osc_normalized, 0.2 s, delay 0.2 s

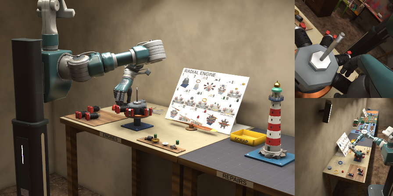R 397 -177 902, -1 0 -100, -100 1 1, 45, tips 15 16 124, 23 76 125, 6 77 126, -10 40 62, -22 40 55. Base. Camera -1439 -1361 1433, 85 48 -22, 50 -87 0

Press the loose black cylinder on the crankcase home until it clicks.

[0.015, 0.162, 0.004, -0.074, -0.005, -0.033, 0.05, 0.000, 0.000, 0.000, 0.000, 0.000, 0.000, 0.000, 0.000, 0.000, 0.000, -0.001, 0.007, 0.000, 0.001, 0.006, 0.000, 0.000, 0.000]
